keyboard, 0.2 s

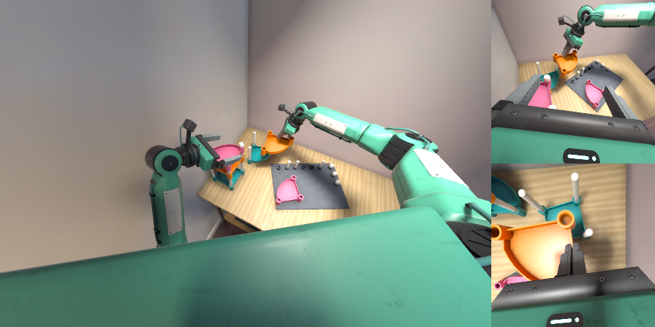R 182 650 620, -38 91 15, 35 -1 94, 1. L -65 435 361, 70 44 57, 63 0 -78, 110. Base. Camera 1650, 0 83 56, 100 0 0

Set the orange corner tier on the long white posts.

R> a36 r1 w29 q2 x1
